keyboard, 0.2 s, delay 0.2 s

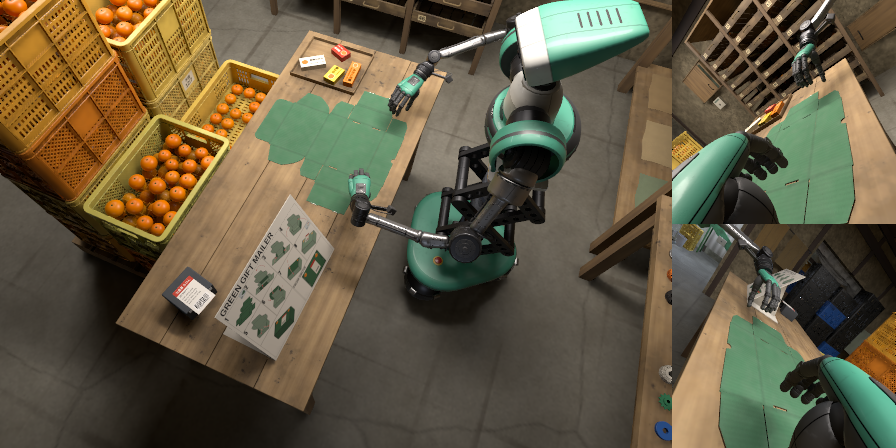R 276 1341 1198, -28 91 -30, -62 -41 -66, 69, tips 15 4 125, 21 88 125, 4 89 125, -12 88 122, -28 88 110. L 111 1340 830, 2 91 42, -4 42 -91, 69, tips 15 -4 125, 21 -88 125, 4 -89 125, -12 -88 122, -28 -88 110. Base. Camera 1409, 1 89 46, 100 -1 0

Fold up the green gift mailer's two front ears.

R> f7 s1 x16 thumb 0 3 0 index 0 -3 0 middle 0 -5 0 ring 0 -3 0 little 0 -4 0 L> d1 f6 s1 x16 thumb 0 -3 0 index 0 3 0 middle 0 2 0 ring 0 3 0 little 0 4 0
